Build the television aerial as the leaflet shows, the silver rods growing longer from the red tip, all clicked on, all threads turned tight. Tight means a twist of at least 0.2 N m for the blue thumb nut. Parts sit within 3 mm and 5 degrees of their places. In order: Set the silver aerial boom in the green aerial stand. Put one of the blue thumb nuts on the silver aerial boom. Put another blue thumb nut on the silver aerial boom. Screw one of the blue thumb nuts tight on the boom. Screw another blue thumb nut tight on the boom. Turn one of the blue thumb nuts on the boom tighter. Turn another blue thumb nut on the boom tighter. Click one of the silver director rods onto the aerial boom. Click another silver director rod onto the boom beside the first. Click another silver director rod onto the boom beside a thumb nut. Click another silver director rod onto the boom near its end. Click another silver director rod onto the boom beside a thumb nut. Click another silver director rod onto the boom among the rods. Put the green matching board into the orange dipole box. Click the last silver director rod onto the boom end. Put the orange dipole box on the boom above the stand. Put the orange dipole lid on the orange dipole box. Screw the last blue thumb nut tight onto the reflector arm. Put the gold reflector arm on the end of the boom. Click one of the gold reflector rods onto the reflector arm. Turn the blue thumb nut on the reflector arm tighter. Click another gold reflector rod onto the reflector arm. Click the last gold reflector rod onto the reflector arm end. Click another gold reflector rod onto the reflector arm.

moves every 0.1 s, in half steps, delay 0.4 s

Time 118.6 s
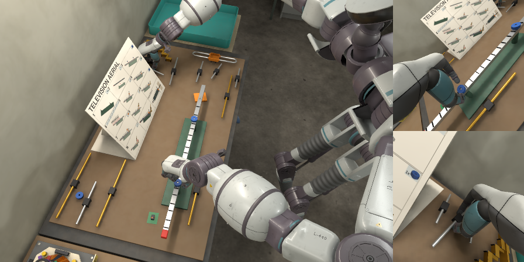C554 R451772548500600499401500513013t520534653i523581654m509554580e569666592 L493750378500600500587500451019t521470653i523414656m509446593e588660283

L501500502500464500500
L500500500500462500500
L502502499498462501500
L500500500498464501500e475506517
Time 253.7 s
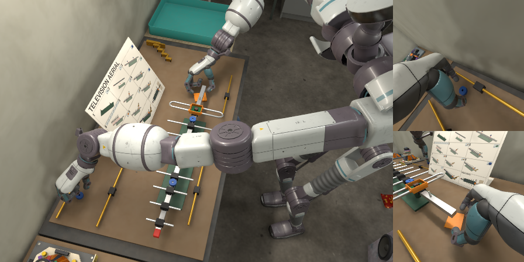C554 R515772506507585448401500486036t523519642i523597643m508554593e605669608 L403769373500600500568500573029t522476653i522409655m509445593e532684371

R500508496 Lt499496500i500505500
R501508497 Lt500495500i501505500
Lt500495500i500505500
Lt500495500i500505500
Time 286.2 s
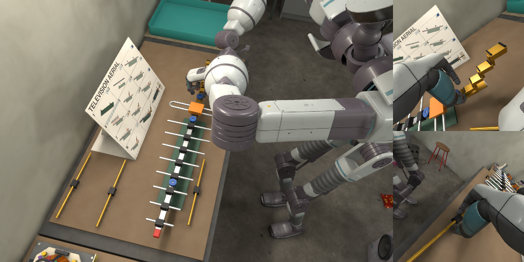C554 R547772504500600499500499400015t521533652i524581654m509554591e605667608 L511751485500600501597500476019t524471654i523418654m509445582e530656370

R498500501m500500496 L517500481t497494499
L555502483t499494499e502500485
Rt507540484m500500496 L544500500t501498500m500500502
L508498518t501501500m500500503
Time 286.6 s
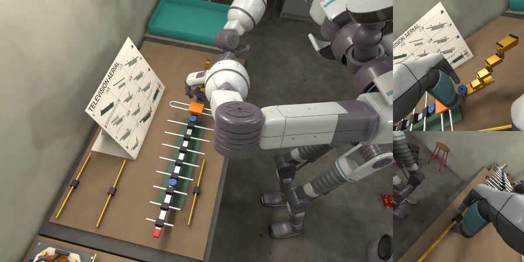C554 R547771504500600499500499400013t520534653i524580654m509554586e605667608 L509751479500600501597500476020t521471654i523416654m509446586e531655364

L497500530t501502500
Rm500501498 L504500535t501502500m500500502
L517500529i501504500
L520500523e496498525
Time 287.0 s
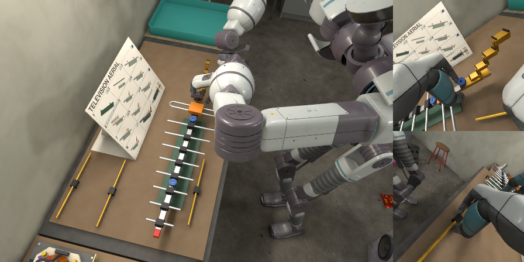C554 R547771504500600499500499400013t520534653i524580654m509554581e605667608 L515751479499600501597501476017t521467653i522413655m509446588e531655364

L484500521i501505499e497496518
L447500517i500506499e498498513
L458500499i500501500m500500501
Rt508540484m500501499 L492498482i500499500m500500502
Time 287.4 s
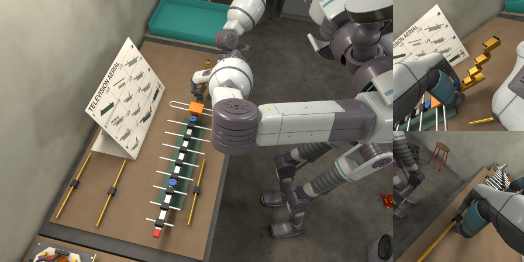C554 R547772504500600499500499400013t520534652i524581654m509555579e605667608 L517751485500600501597500476018t521468653i523413655m509446590e530656370

L500500469t499496500i500498500
L494500466t496496500
L483500471t496495499
L481502476t496494499e504492484
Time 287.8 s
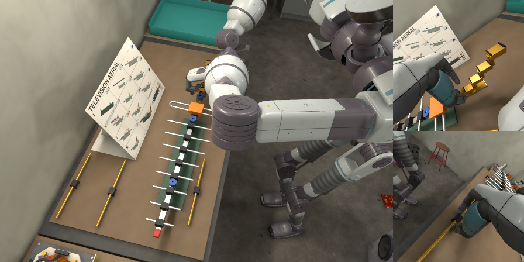C554 R547772504500600499500499400014t520534652i524581654m509555579e605667608 L511751485500600501597500476019t525471653i523417655m509446591e530656370

L517502481t497493499e503492486
L554500484t499493499e503498489
L542500501t501499500
L507500516t501502500
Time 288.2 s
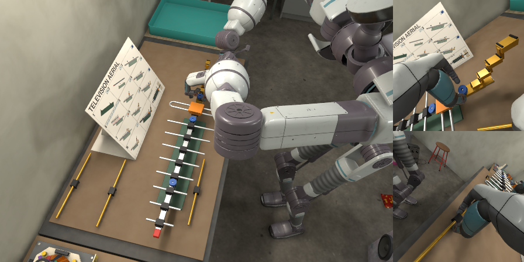C554 R547771504500600499500499400014t521534653i524581654m509556578e605667608 L509751479500600501597500476020t521471654i523416655m509446592e531655364

L498500529
L506500534t501502500i501504500
L517500529
L518500522e496498525
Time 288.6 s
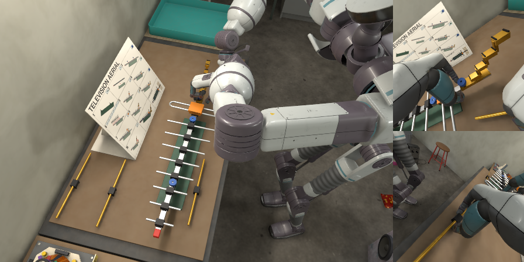C554 R547771504500600499500499400014t521534653i524581654m509556578e605667608 L515751479499600501597501476016t521466653i522413655m509446592e531656364

L484500521i500506499e497496523
Rt508540484i506462484 L447498517i500506499e498498513
L458500499i500501500
L492500482i500498500m500500501
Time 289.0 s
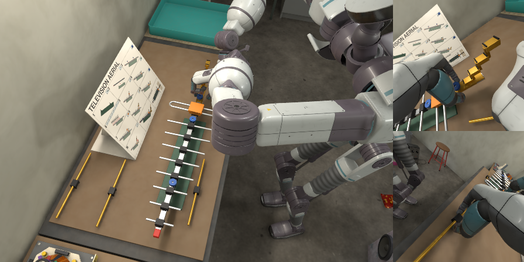C554 R547772504500600499500499400014t521534653i524581654m509556578e605667608 L517751485500600501597500476018t521468653i523413655m509446592e530656369

L502500471
L494500466t496496500
R499500498500502500500 L483500471e505492474
L480502477t496494499
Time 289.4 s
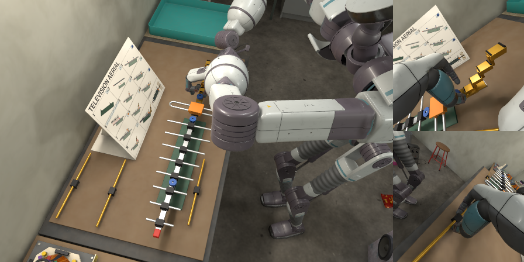C554 R547772504500600499500499400014t522534653i525581654m509556578e605667608 L511751485500600501597500476019t525471654i523417655m509446592e530656369

L517502481t497493498
L554502482t499493498e503500489
L541500499t501498500
L508498518t501502501
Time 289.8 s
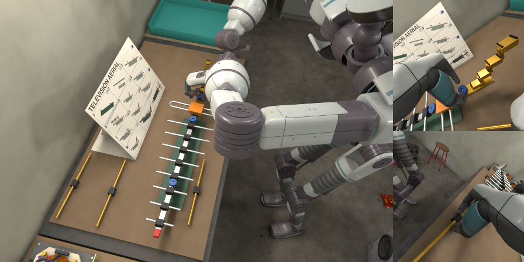C554 R547771504500600499500499400014t522534653i525581654m509556578e605667608 L509751479500600501597500476020t521472654i523416655m509446593e531655364

L498500532
L504500535t501502500
R501500502 L517500529i501504500
L519500521e496498525
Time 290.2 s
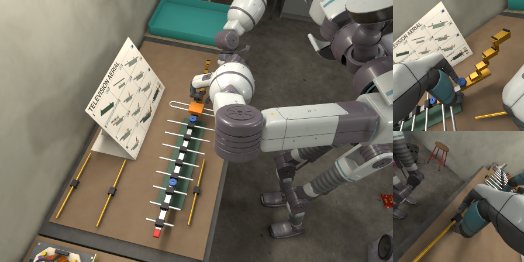C554 R547771504500600499500499400014t522534653i525581654m509556578e605667608 L515751479499600501597501476016t520466653i522413655m509446593e531656364

L483500519i500505499e497496518
L447500517i500505499e498498513
Rt508540484 L459500501i500501499
L492498482i500499500
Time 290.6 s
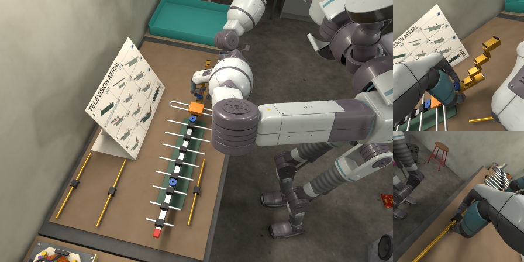C554 R547772504500600499500499400014t522534653i525581654m509556578e605667608 L517751485500600501597500476018t521468653i523413655m509446593e530656370

L500500469
L494500466t496496500
L483500471
L475502478t496494499
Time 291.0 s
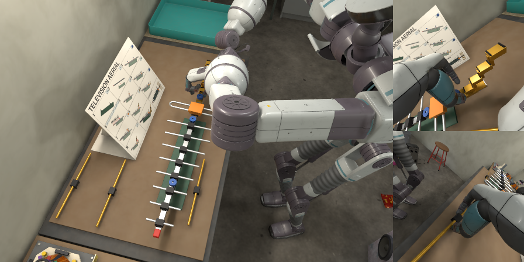C554 R547772504500600499500499400014t523534653i525581654m509556578e606667608 L511751485500600501597500476019t524471654i523417654m509446593e530656370

L479502489t497492498
Le501492497
Lt500493499
Lt501493499
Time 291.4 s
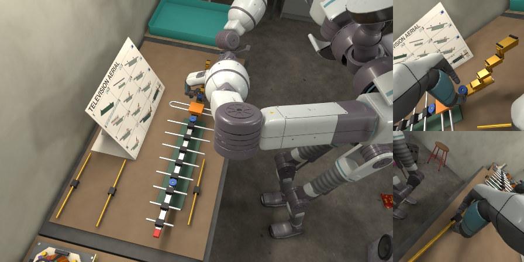C554 R547771504500600499500499400014t524534653i525581654m509556578e605667608 L509751479500600501597500476020t521472654i523417654m509446593e531656364

Lt502493499
R497498499 L503500498
R498482501 L533500492500498500500t503493499
R501462502500498500500 L557500487t503494499e501500495
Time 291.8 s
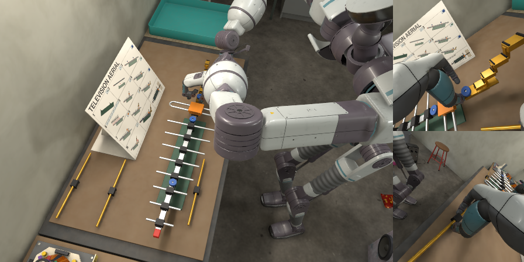C554 R547771504500600499500499400014t524534653i525581654m509556578e605667608 L508751479500600501597500476018t518469653i523417654m509446593e531655363

R512440505500492500500 L541500499t502500500
R521426508500484500500 L507500516t501504501
R535430516500476500500 L498500529t500505501
R548444525502468499500 L506500534i500501500
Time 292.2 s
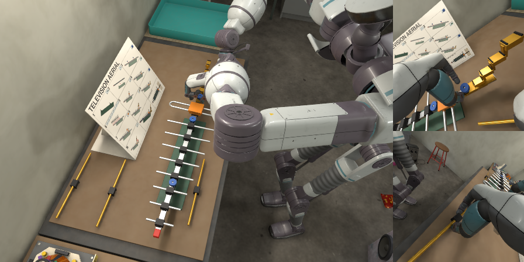C554 R547768504500600499500499400014t524534653i525581654m509556578e608667609 L514751478500600501597500477011t521463652i523417654m509446593e531655362

R542462540502466499500 L517500529
R524476553499468498500 L518500522
R496490563501468497500 L483500522i501504500e497496518
R468496568501464497500 L447500520e498494513
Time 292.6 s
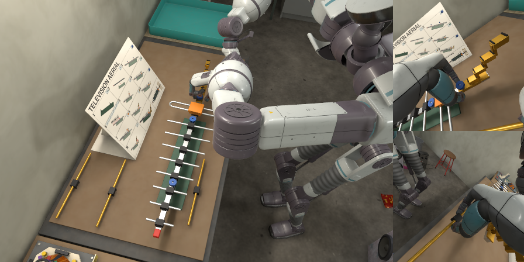C554 R554753508499600499517500401014t524534653i525581654m509556578e618666611 L515751482500600501597500477017t522467653i522414655m509446593e530656367

R443496561501462497500 L456500500i500502500e501496497
R430492551502462499500 L492502482i499500500e503498482
R424490540503462498500 L499502468e504498472
R420490534504462500500 L493502465t496496499i500499500
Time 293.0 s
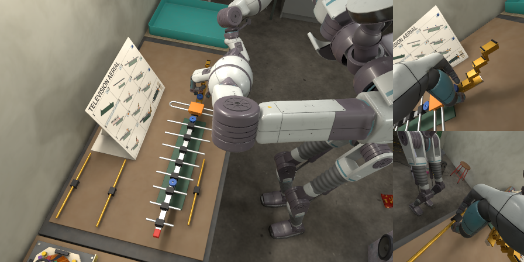C554 R555749520499600498541499409014t524534653i525581654m509556578e621665611 L512751487500600500597500477016t522468653i523416655m509446593e530656371

R417498528503462501500e401486475 L482502469t494495499
R414502528502462499500e404478471 L479502476t494493499
R412506529503462501500 L516502479t496491499
R418510526503464501500 L554502482t499492499e503500486
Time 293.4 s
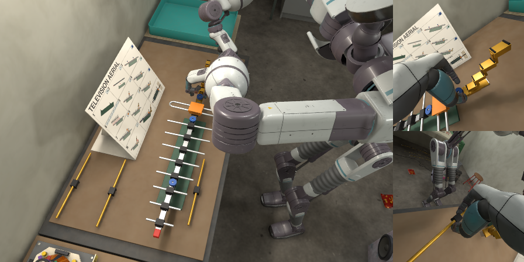C554 R539747530499600498565499424014t524534653i525581654m509556578e605664608 L511751482500600501597500477021t525472654i523416655m509446593e530656367

R432512522503468501500 L544500500t501499500e499498503
R443512518503472501500 L508498518t502502500
R459516513503482501500 L497500530t502503500
R470516508503490501500 L503500533
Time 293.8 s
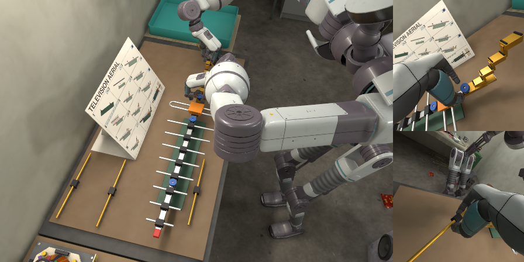C554 R521748536500600498583499445014t524534653i525581654m509556578e585661601 L514751477500600501597500477014t519465653i523416655m509446593e531656362

R487510505 L517500529i501502499
R497502502 L519500521i500503499
L483498519e498496520
L447498517i500504499e498494513
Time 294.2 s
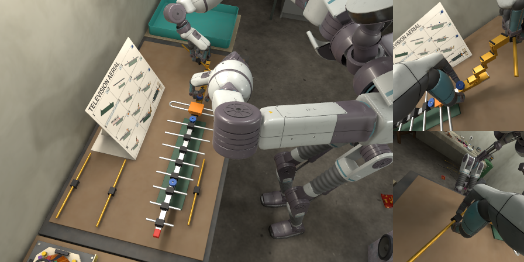C554 R512751539500600498590499457014t524534653i525581654m509556578e575661596 L515751482500600501597500477017t521468653i522414655m509446593e530656367

L456498500i500501500
L492502482
L500502469i500499501
L495502464t496496499
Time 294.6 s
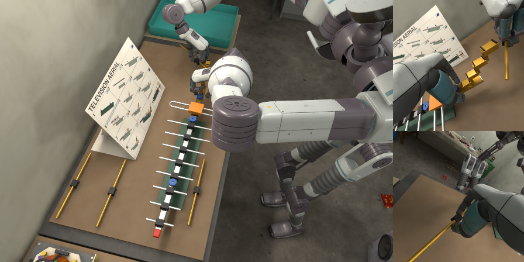C554 R512751539500600499591500458014t524534653i525581654m509556578e575660596 L512751487500600500597500477017t521468653i523416654m509446593e530656371

L482502469t495495499e505492474
L476500479500498500500t495494499
L500500500500486500500t497492499
L529502518500474500500t499492499
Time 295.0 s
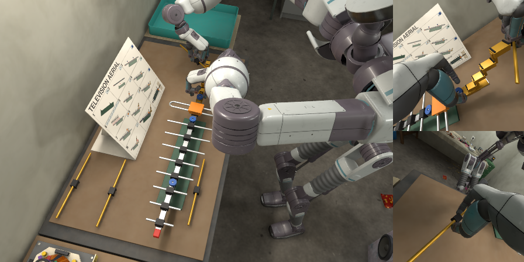C554 R512751540500600499591500458014t524534653i525581654m509556578e575661596 L511751482500600501597500477021t525472654i523416655m509446593e530657366

L531502517498468501500t502494500
L515500510498466501500t504496500e493510544
L504500502500464500500t505497500e495508538
L500500500500464500500t504498500
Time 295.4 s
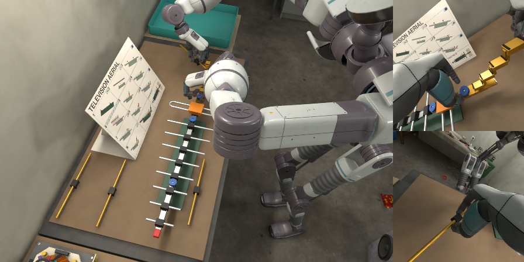C554 R511752539500600499591500458014t524534653i525581654m509556578e574661596 L511751481500600501599500486016t516468653i523416655m509446593e530657368

R499500498 L500500500499466498500t503499500
L500500500497466499500
L500500500498466501500t502500500
L501500502498468501500e498512529
